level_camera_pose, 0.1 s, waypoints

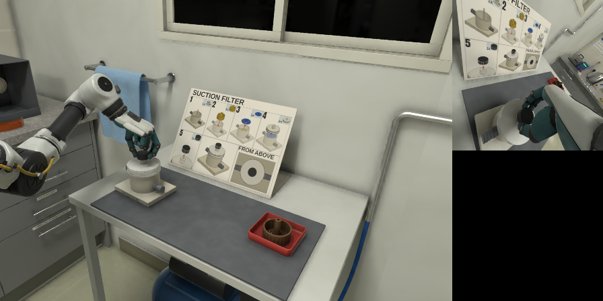R -235 427 875, 0 100 0, 100 0 4, 27, tips 16 25 124, 24 66 125, 6 68 125, -10 43 56, -22 41 51. Base. Camera 568, 2 42 91, 100 -4 0
R441607469500600500600500504027t500500500i500500500m500500500r500500500l500500500 B500500500

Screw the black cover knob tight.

R441607468500600500600500504013t501502500i499500500m500499500r500499500
